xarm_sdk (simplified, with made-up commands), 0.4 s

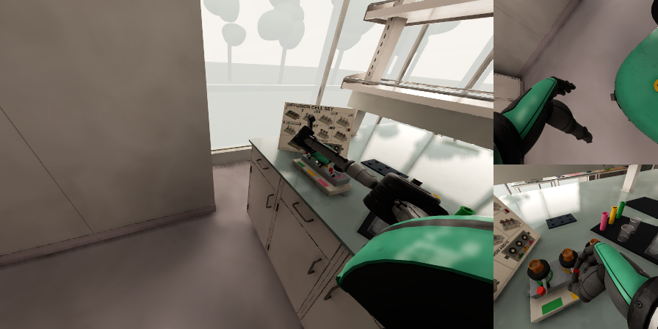R 494 -702 965, 42 -49 -77, -77 -64 -1, 3, tips 18 33 106, 18 59 109, 6 44 64, -10 43 57, -22 42 52. L 131 312 419, -13 16 -98, -99 7 14, 96, tips 15 12 123, 21 -106 124, 4 -106 125, -13 -107 122, -28 -104 102. Base. Head -32 28. Camera 123 -48 1338, 70 -47 -55, -53 -85 5
right.set_servo_cartesian([494.2, -701.8, 965.4, -179.2, -39.8, -50.6])
right.set_gripper_position(27)
right.move_thumb(18.0, 33.5, 106.1)
right.move_index(18.1, 58.7, 109.0)
right.move_middle(6.3, 44.3, 64.4)
right.move_ring(-10.1, 42.5, 57.0)
right.move_little(-21.9, 41.5, 51.8)
left.set_servo_cartesian([131.0, 312.4, 418.7, 171.7, 8.7, -95.1])
left.set_gripper_position(850)
left.move_thumb(15.1, 12.0, 123.1)
left.move_index(21.1, -105.7, 124.2)
left.move_middle(4.0, -106.2, 125.3)
left.move_ring(-12.5, -106.9, 121.5)
left.move_little(-28.1, -104.4, 102.2)
base.move(0.0, 0.0, 0.0)
head.move(-32.0, 28.1)

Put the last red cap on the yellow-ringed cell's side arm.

right.set_servo_cartesian([493.7, -701.3, 954.8, -179.2, -39.7, -50.6])
right.set_gripper_position(0)
right.move_thumb(17.9, 36.6, 104.3)
right.move_index(18.7, 54.5, 107.1)
right.move_ring(-10.4, 41.9, 57.8)
right.move_little(-21.5, 41.6, 51.7)
left.set_servo_cartesian([131.1, 312.5, 418.6, 171.7, 8.7, -95.1])
